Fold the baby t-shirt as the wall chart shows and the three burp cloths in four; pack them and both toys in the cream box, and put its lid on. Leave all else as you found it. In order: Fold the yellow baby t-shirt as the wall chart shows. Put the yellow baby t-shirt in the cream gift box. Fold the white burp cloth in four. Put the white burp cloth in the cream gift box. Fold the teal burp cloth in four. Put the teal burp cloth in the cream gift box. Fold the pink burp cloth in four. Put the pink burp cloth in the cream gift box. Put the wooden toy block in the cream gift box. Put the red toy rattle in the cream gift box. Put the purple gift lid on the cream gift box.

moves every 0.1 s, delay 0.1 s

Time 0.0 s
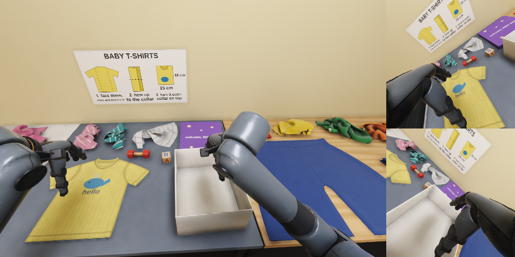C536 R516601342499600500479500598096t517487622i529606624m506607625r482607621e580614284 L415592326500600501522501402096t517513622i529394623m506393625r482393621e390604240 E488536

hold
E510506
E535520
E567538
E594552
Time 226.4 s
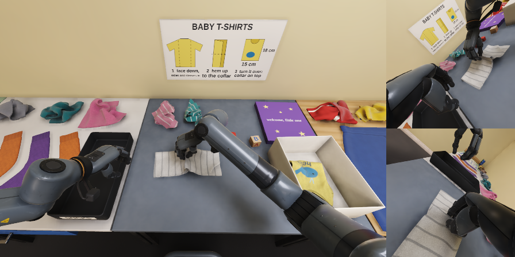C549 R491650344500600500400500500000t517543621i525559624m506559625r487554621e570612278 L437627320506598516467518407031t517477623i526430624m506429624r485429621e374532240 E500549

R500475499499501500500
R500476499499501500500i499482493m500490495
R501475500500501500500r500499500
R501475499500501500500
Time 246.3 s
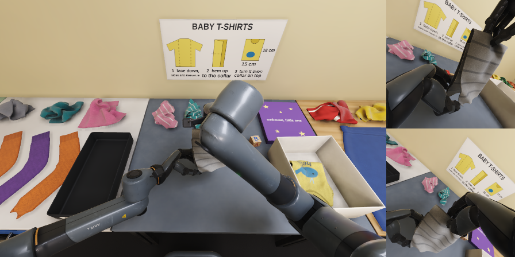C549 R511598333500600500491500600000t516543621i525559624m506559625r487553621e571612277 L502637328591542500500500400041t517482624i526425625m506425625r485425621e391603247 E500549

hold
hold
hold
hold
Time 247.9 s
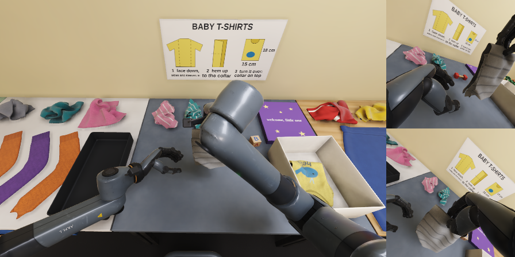C549 R511598333500600500491500600000t516543621i525559624m506559625r487553621e571612277 L483635328588547501501500400036t517479624i526427625m506426625r485426621e383594240 E500549

L478492504500500505500t500501500i500501500m500501500r500502500
L478491505500500504500t499500500m500501500
L479490506500500504500i500501500
L481490506500500504500t500499500i500501500m500501500
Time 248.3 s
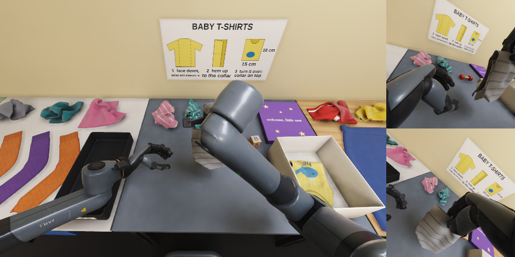C549 R511598333500600500491500600000t516543621i525559624m506559625r487553621e571612277 L473631330585553501501500400034t517478624i526428625m506428625r485428621e378584241 E500549

L484491505500501504500r500501500
L488493504
L492495503500500502500
L496497501
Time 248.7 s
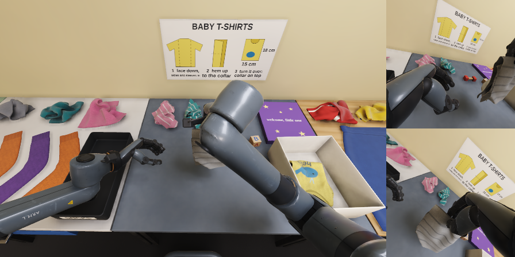C549 R511598333500600500491500600000t516543621i525559624m506559625r487553621e571612277 L467628332582557500500500400032t517478624i526429625m506429625r485429620e374575242 E500549

hold
L500500500
hold
hold
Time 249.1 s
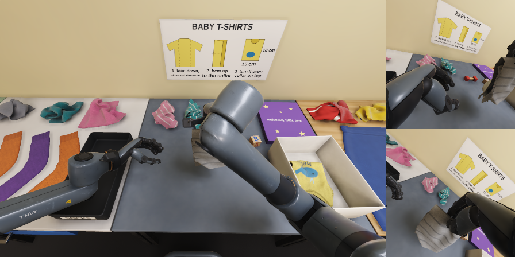C549 R511598333500600500491500600000t516543621i525559624m506559625r487553621e571612277 L466627332582558501500501400032t517478624i526429625m506429625r485429620e374574242 E500549

R504499501
R508497503
R512495506500501499500
R516494508
R520493510500501500500
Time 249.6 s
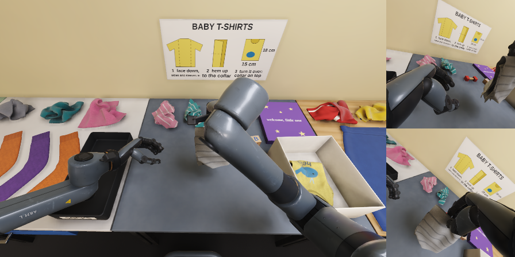C549 R515596335500600500492500600000t516543621i525559624m506559625r487553621e573612278 L466627332582558501500501400032t517478624i526429625m506429625r485429620e374574242 E500549

R523492511
R524492511
R524493511
R524493512500501500500
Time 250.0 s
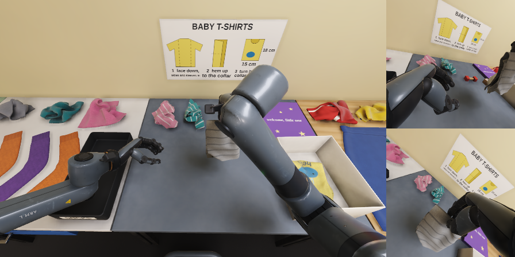C549 R524594339500600500492500600000t516543621i525559624m506559625r487553621e575611277 L466627332582558501500501400032t517478624i526429625m506429625r485429620e374574242 E500549

R524494512
R523494511500501499500
R524495511
R524495511501501500500
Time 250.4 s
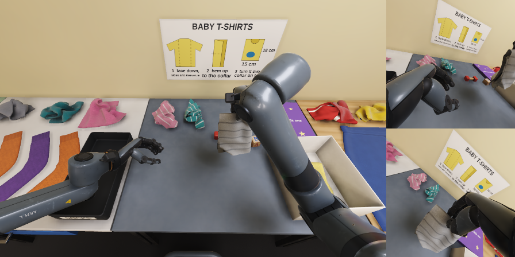C549 R534591344500600500493500600000t516543621i525559624m506559625r487553621e579610277 L466627332582558501500501400032t517478624i526429625m506429625r485429620e374574242 E500549

R524496511501501500500
R524498511500501500500
R525499511
R525499511
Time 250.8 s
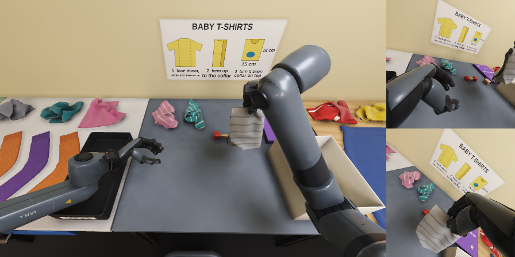C549 R544590349500600500495500600000t516543621i525559624m506559625r487553621e582608277 L466627332582558501500501400032t517478624i526429625m506429625r485429620e374574242 E500549

R525499512
R524499512500501500500
R525500512
R525500511
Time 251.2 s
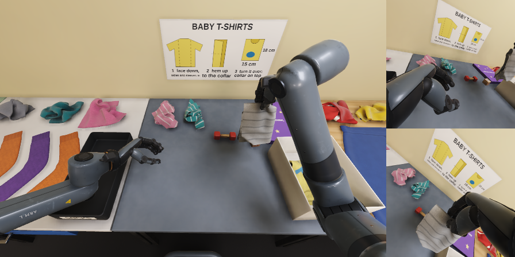C549 R555589354500600500495500600000t516543621i525559624m506559625r487553621e585607276 L466627332582558501500501400032t517478624i526429625m506429625r485429620e374574242 E500549

R525499512
R525499512
R525499512
R525500511
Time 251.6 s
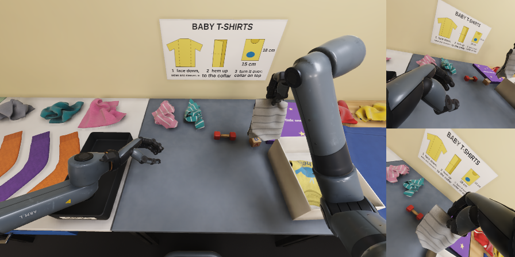C549 R566589359500600500496500600000t516543621i525559624m506559625r487553621e588605277 L466627332582558501500501400032t517478624i526429625m506429625r485429620e374574242 E500549

R525500511
R525499511501501500500
R525499510
R525500509
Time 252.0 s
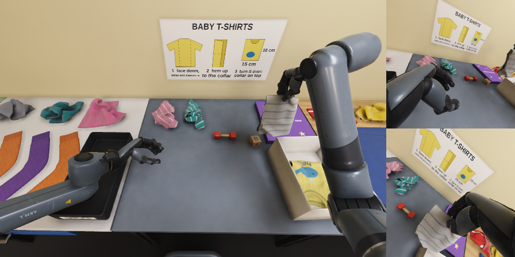C549 R577589364500600500496500600000t516543621i525559624m506559625r487553621e591603277 L466627332582558501500501400032t517478624i526429625m506429625r485429620e374574242 E500549

R524500509
R524499509
R524500508500501499500
R525501507
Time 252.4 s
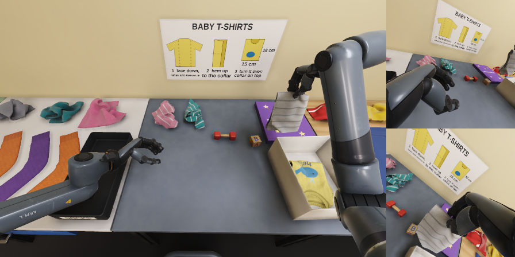C549 R587589368500600500496500600000t516543621i525559624m506559625r487553621e594600278 L466627332582558501500501400032t517478624i526429625m506429625r485429620e374574242 E500549

R526504507
R528508506
R528513506
R525517505
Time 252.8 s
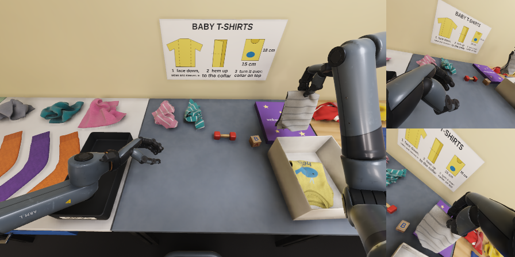C549 R599591372501600500497500600000t516543621i525559624m506559625r487553621e597597278 L466627332582558501500501400032t517478624i526429625m506429625r485429620e374574242 E500549

R520518504
R512518501501500500500
R505520497
R501522490502500500500
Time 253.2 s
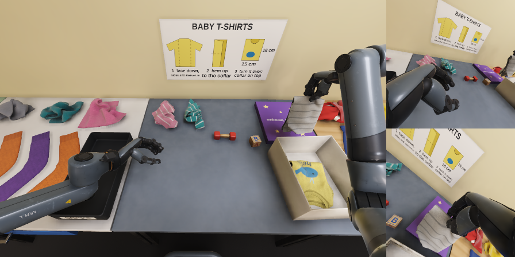C549 R607599373500600500497500600000t516543621i525559624m506559625r487553621e598598275 L466627332582558501500501400032t517478624i526429625m506429625r485429620e374574242 E500549

R500523485503500500500
R500522481503500500500
R500519480502500500500
R500516478502500500500
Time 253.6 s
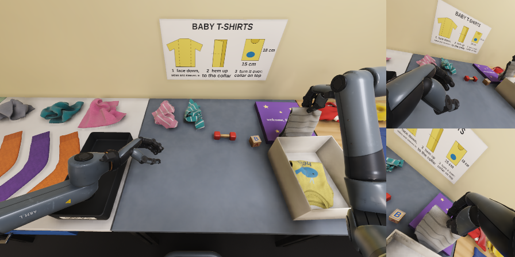C549 R608608368500600504497496600000t516544621i525559624m506559625r487553621e597605266 L466627332582558501500501400032t517478624i526429625m506429625r485429620e374574242 E500549

R499515477503500500500
R499514476503500500500
R500513475503500500500
R500512474502500500500
